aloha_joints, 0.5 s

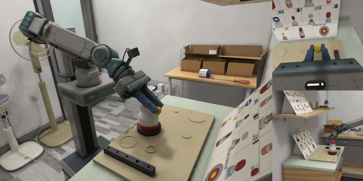R joints 66 57 69 95 99 -18 29, 732 -201 165, 80 10 -59, 12 -99 0, 21. Torso joints 535. Camera 980 -553 394, -63 68 -38, 75 66 -6
[1.160, 0.997, 1.204, 1.657, 1.726, -0.314, 0.498, 0.19, 0.535]

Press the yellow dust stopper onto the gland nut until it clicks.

[1.227, 0.631, 1.239, 1.994, 1.281, -0.388, 1.404, 0.14, 0.534]
